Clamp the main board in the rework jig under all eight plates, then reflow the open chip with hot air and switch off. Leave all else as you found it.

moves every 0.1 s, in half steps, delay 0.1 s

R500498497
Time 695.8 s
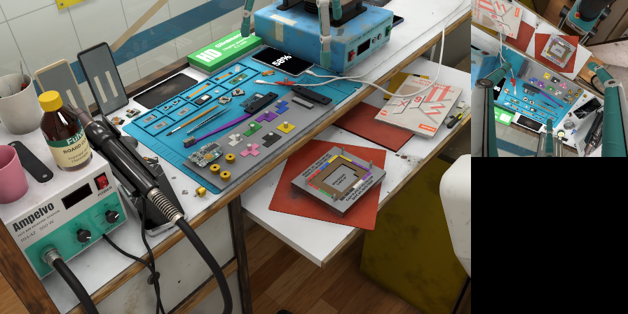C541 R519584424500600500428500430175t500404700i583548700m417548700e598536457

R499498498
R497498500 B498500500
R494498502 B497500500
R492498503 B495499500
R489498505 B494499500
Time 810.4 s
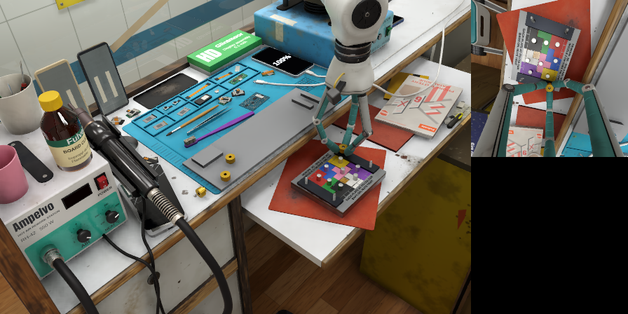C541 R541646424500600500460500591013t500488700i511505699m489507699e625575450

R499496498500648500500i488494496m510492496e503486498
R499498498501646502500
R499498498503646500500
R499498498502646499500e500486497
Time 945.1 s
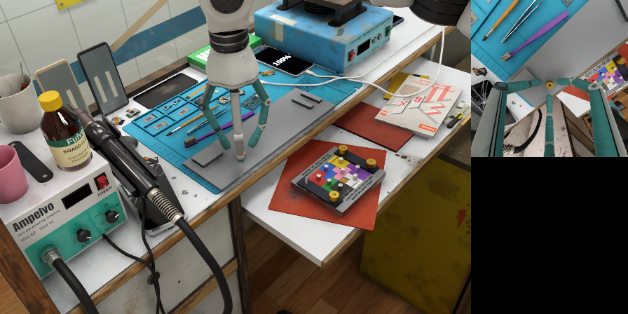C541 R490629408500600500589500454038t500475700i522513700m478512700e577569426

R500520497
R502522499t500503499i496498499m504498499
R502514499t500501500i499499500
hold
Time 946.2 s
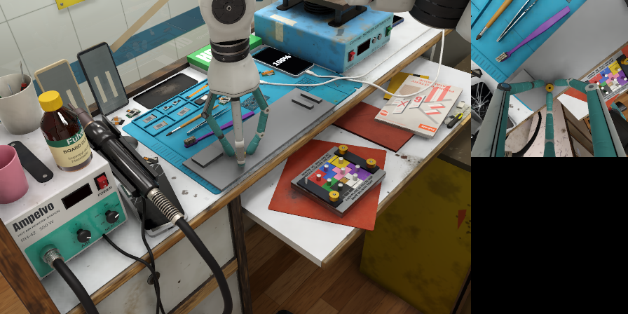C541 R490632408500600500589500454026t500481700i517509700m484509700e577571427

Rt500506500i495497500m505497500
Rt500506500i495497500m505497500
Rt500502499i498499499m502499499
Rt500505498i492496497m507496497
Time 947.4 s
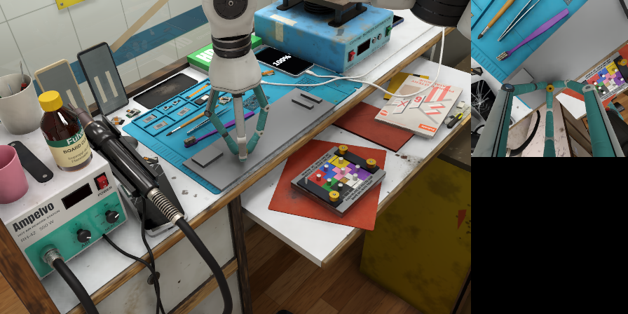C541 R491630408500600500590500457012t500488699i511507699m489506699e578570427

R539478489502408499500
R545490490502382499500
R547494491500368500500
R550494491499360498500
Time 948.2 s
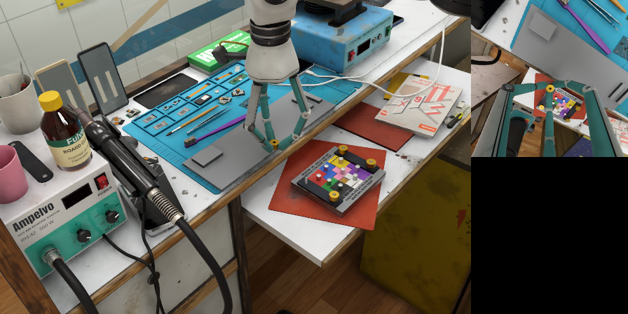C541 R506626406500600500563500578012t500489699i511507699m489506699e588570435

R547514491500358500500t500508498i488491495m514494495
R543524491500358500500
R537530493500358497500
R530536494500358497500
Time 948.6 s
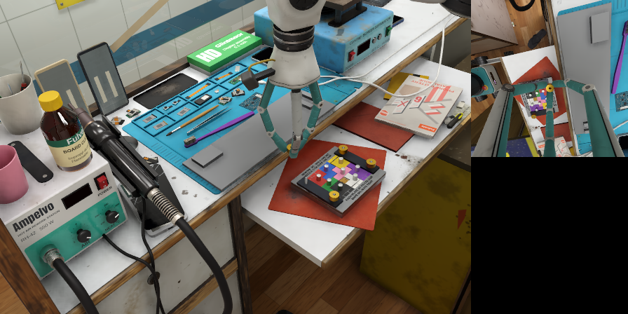C541 R514629405499600500486500599013t500488699i512505699m490507699e594573439

R524542493499360498500t500509497i486495495m512493495e516534516
R518544494499362498500
R515542494500372500500i485496495m511491495
R512540496500392500500
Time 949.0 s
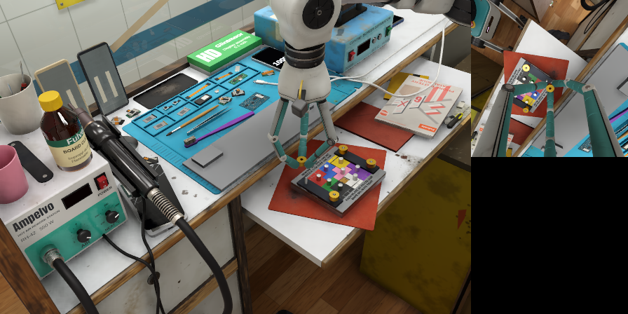C541 R518636404500600500419500559012t500488699i512505699m490508699e596579442

R509530496500422500500
R505518497500456500500
hold
R502500496500494500500i488491495m514495495
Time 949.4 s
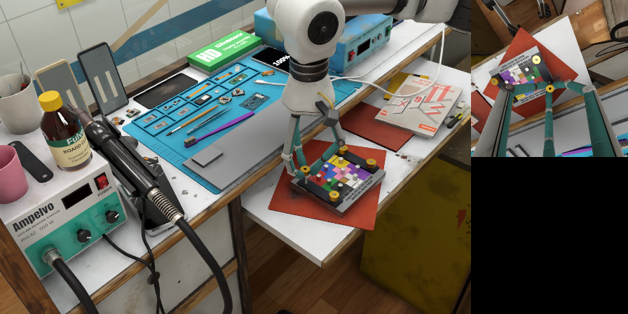C541 R519641404500600500402500520012t500489699i511508699m488505699e598583443

Rt500505499i492493497m511498497
hold
R500498497500496500500
R502500496500474500500t500506498i490495496m509495497
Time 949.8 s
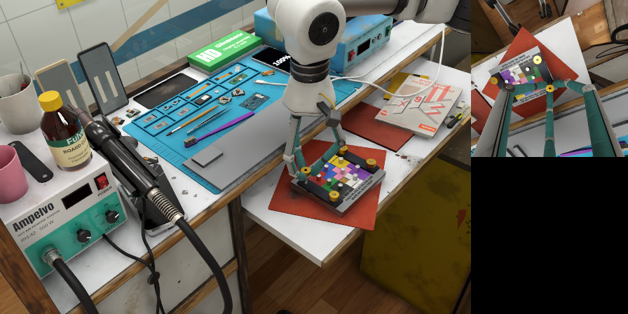C541 R520641404500600500402500519013t500488700i512506700m490507699e598583443

R505504497502452499500
R503508498502446499500
R503510498500454500500i489495496m510495496
R500512497500470500500t500507498m511495496
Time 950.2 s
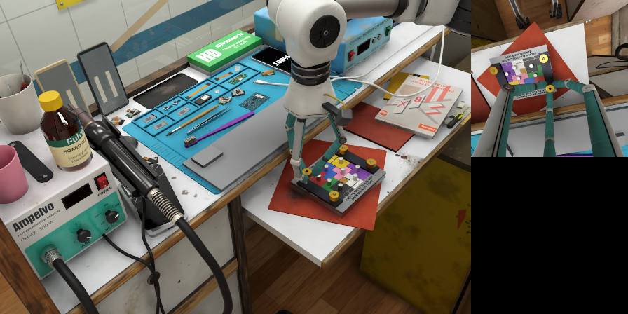C541 R520642404500600500400500495013t500488699i512506699m489507700e598584443

R500512497m511494496
R500512497i488495496
R499514498500504500500t500508497i487494495m512494495
R499514498500536500500t500509497i487493495m513495495
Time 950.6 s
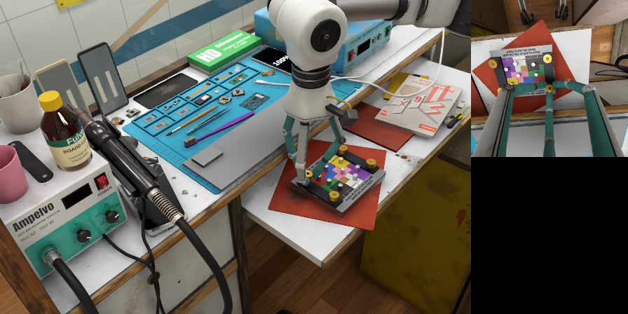C541 R520644403500600500401500485013t500488699i511507699m489506699e598585444

R500510497500572500500
R499500496500606500500m514495495e502494499
R499496496500628500500
R499496496500640500500
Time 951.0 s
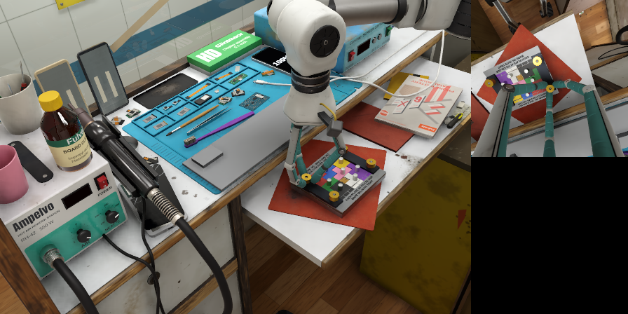C541 R520646403500600500404500527012t500489699i511507699m489506699e598586444

R499498496502644499500
R498498497500646500500
R498498497500646500500
R497496500501648502500e501494502
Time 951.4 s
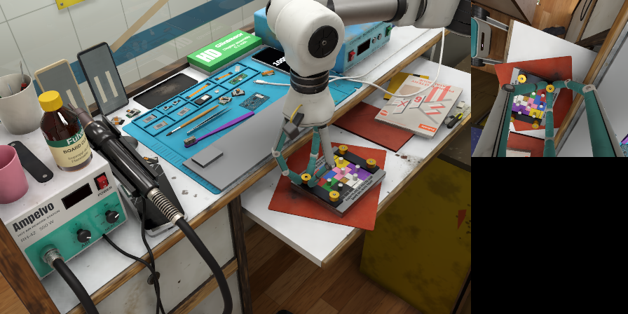C541 R520646403500600500454500589012t500489699i511507699m489506699e598585443

R497496500501648502500
R497498500500648500500
R500498500500646500500
R500498500500646500500e502492499
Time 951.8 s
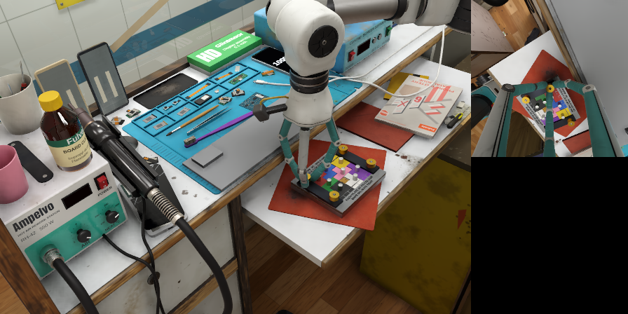C541 R519646403500600500536500593012t500488699i511507699m489506699e598583443

R500498500502646499500
R500498500502648499500
R500498500500648500500i487491495m515496495
R500498500500646500500
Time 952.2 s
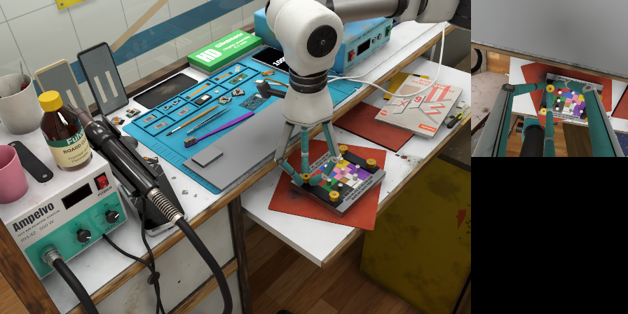C541 R519646404500600500594500535012t500488699i511507699m489506699e598582443

R503498500500646500500e506490501
R503498500502646499500i486494495m513493495
R502498499502648499500
R502498499502648499500
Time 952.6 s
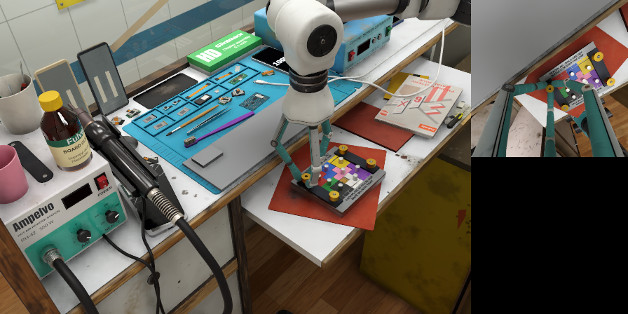C541 R520646404500600500589500454012t500488699i512504699m490508699e599580443

R502498499500646500500i486496495m513492495
R503496498501646502500
R503496498500646500500e504488499
R502498496500648500500
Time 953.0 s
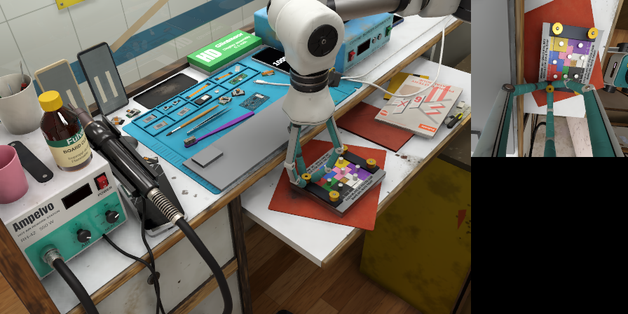C541 R520646404500600500525500403012t500489699i511506699m489508700e599578443

R502498496500648500500
R502498496500646500500i486496495m513491494
R500498497500638500500
R499498496500600500500
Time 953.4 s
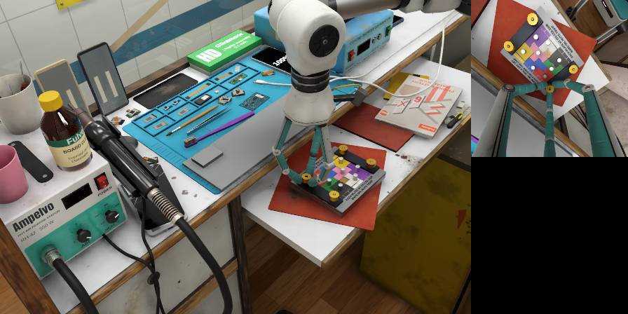C541 R520646404500600500444500417012t500489699i511506699m488507700e600576443

hold
hold
R500496497500506500500
hold
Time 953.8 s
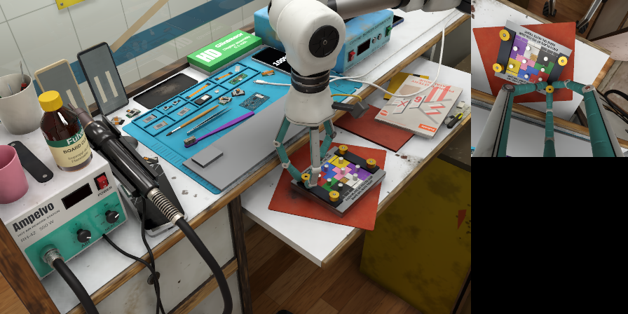C541 R520646404500600500420500440012t500489699i510507699m488507700e600575443

hold
hold
R499496498502478499500t500504499i494498498m507496498
R498494497502452499500t500499500i500499500m501500500
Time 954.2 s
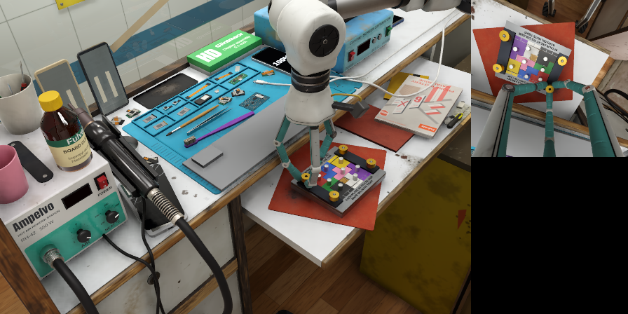C541 R520645404500600500420500440012t500489699i510507699m488507700e600575443

R498492497500414500500i501500500m499500500e498506501
R499492498500384500500t500499500i501501500m499501500e498508501
R499492498500364500500t500499500i501502500m498501500
R500494497500354500500t500498500i502502500m498501500
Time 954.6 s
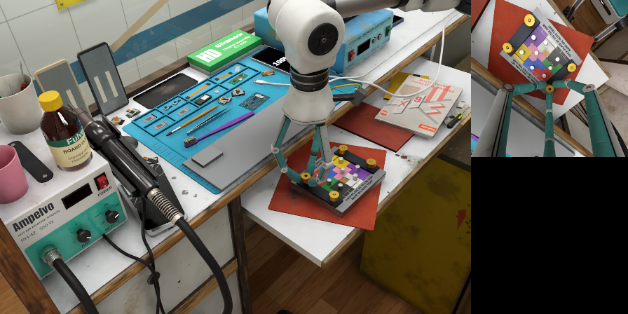C541 R520645404500600500458500409017t500487700i512508699m486508700e600575443

R500498497500352500500t500497500i503502500m497501500
R500500497500350500500i502501500m499501500
R499498498500350500500t500498500
R500498497500350500500t500498500m500500499e498512501
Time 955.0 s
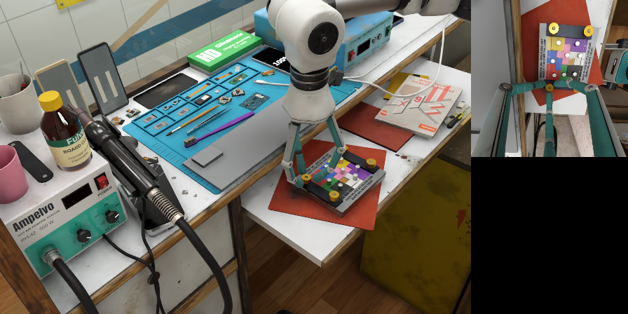C541 R520644404500600500540500409023t500484700i515510699m484509700e599578443

R500498497500350500500i501500500
R500498497500350500500
R500498497500350500500
R499498498500350500500
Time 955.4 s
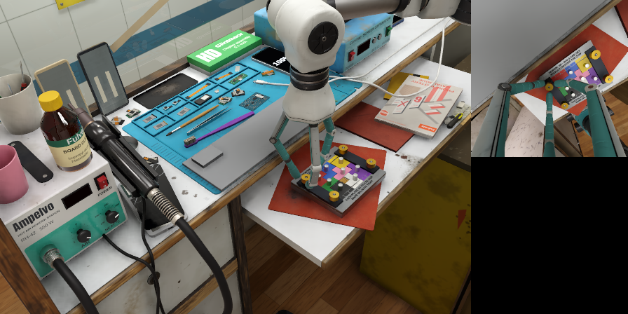C541 R520644404500600500596500471024t500482700i516510700m484509699e599579443

R500498497500352500500
R500496497500352500500
R500498497500350500500e498510501
R499498498500350500500
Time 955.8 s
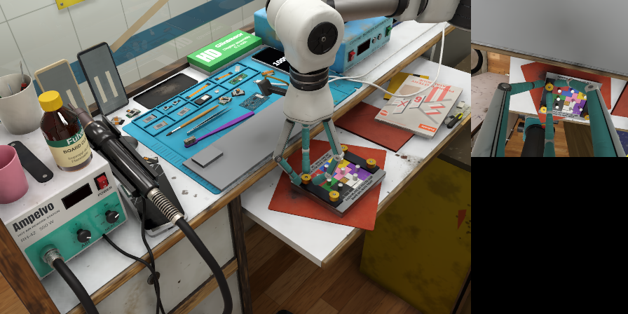C541 R520644404501600500585500553024t500482700i516510700m484509699e598582443

R500498497500350500500
R500496497500350500500
R500498497500350500500
R500498497500350500500
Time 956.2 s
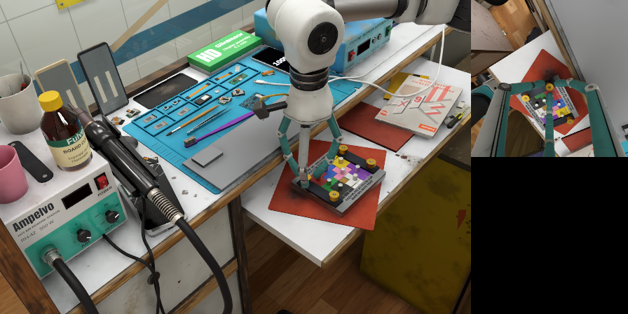C541 R520644404500600500515500599024t500482700i516510700m484509699e598583443

R500498497500350500500e501508502
R500498497500350500500
R499498498500350500500
R499500498500350500500
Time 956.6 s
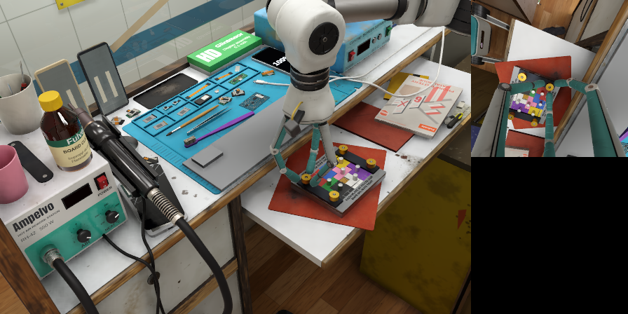C541 R520644404500600500435500576024t500482700i516510700m484509699e598584443

R499502498500352500500
R500502497500358500500
R500502497502398499500
R500500497502444499500
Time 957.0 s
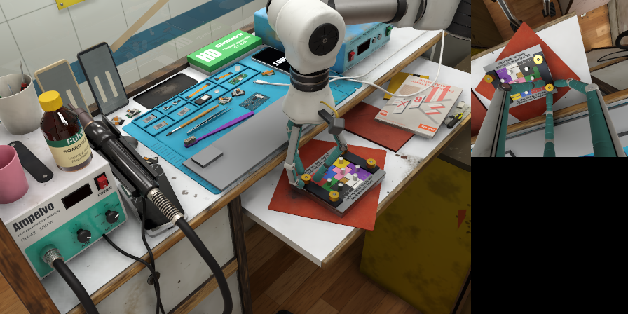C541 R520645404500600500400500503024t500482700i516510700m484509699e598586444

R500498497
hold
hold
Rm500501501
R500498497500512500500t500505500i496497500m504499500
